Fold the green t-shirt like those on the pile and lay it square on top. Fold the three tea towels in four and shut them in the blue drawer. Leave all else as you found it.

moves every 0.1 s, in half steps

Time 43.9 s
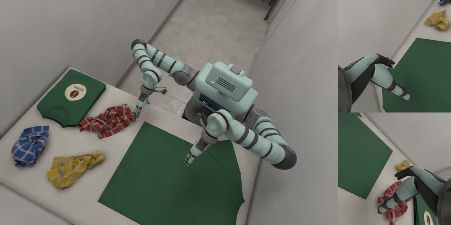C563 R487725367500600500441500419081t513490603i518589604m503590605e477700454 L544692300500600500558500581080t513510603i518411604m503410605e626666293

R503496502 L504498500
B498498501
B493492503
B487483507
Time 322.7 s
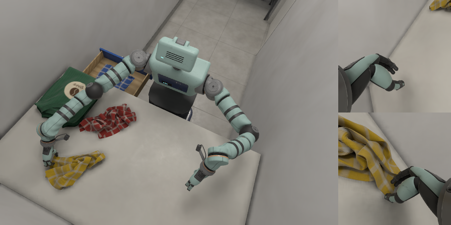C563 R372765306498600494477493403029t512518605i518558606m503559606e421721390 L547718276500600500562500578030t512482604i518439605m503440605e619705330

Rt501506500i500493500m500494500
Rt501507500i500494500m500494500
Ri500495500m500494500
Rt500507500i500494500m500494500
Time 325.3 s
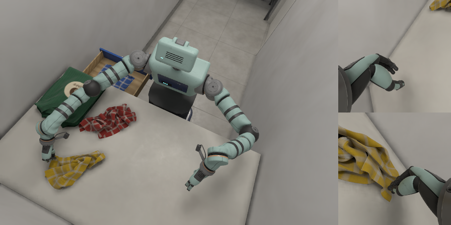C563 R373760307497600493477493403000t511540603i517536603m503537604e417721395 L547718276500600500562500578030t512482604i518439605m503440605e619705330

R509468508t502499501i500503501m500503501
R508470507
R507474508t502501500i500501500
R505482507t502511495i499491497m500498499
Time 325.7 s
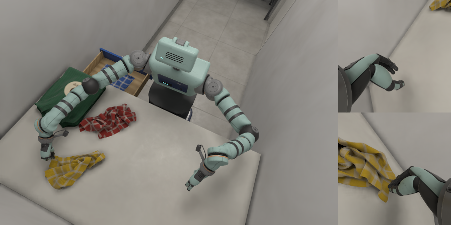C563 R375755308498600493476493403000t511539604i518542605m503540605e415720398 L547718276500600500562500578030t512482604i518439605m503440605e619705330

R504490505t502508496i499493497m500499499
Rt501502499i500497499m500501500
Rt500498500i500501500m500502500
Ri500499500
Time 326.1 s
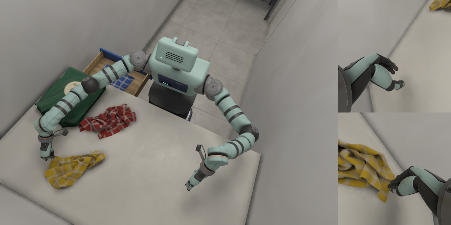C563 R375754308498600493477493403000t511539603i519542605m503540605e414720398 L547718276500600500562500578030t512482604i518439605m503440605e619705330

Ri500499500
R504492505 L501504503
Rm499501501e494506499 L500516500e497514494
R502494504e486516501 L500524500e497524489
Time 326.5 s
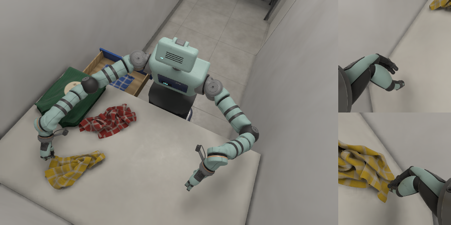C563 R375753308498600493477493403000t511539603i520542606m503541605e414720398 L547720276500600500562500578030t512482604i518439605m503440605e619706330

Re482526499 L500530500e498534487
Rt500499500e483528497 L500530500500500500500e498534487
Rt500498500i500499500e486530496 L502530501e500534488
R501494505498500499500e487526495 L502522504500500500500e499532490
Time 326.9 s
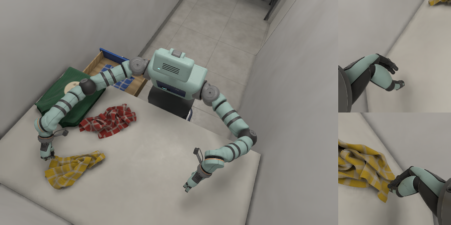C563 R375754308498600494476493403000t511538603i520542605m502541605e409726399 L546729275501600500562500578030t512482604i518439605m503440605e620713328

R502496504t500499500e492522493 L503516506e499528490
R502498504e497516489 L503508506e498518492
Re502510489 L502498504
R502496504 L502492504499500502500
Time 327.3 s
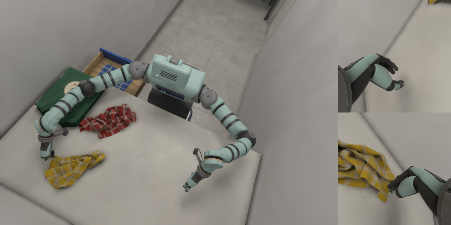C563 R375754308498600493476493403000t511537603i520541605m502541605e407730400 L547731276501600500562499578030t512482604i518439605m503440605e621717327

Rm501500500
L501500503
hold
hold
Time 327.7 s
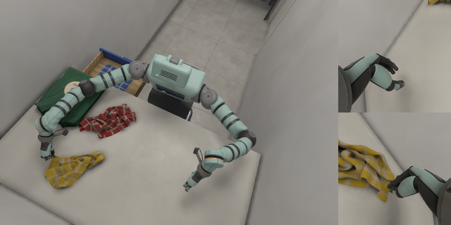C563 R375754308498600493476493403000t511537603i520541605m503542605e407730400 L547731276500600500562500578030t512482604i518439605m503440605e621717327

R498500499502500501500t500497500i501503501m500503500
R497504498503498499500t500488501i501512502m499511501
R493508496505496499500t500481501i501518502m499516501
R492512493505494499500t501483501i499518500m500516500
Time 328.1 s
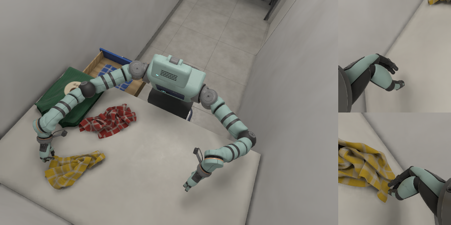C563 R374755307499600495478495403009t511528603i520548607m502551606e409729396 L547731276500600500562500578030t512482604i518439605m503440605e621717327

R492514493505494499500i500513500
R493516496507494500500i499509498
R497516498504494500500i499503498
R500518500t500500501m501500500
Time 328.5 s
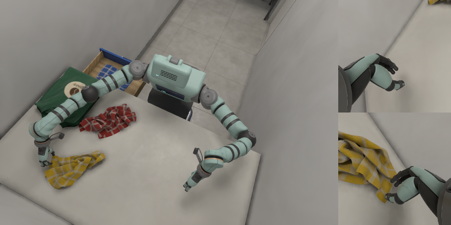C563 R372759305500600500483500401031t512517604i519562606m503561606e414727389 L547731276500600500562500578030t512482604i518439605m503440605e621717327

R501518503502500501500
R500518504t501501501i499499500
R502518504t501501500
R502518504
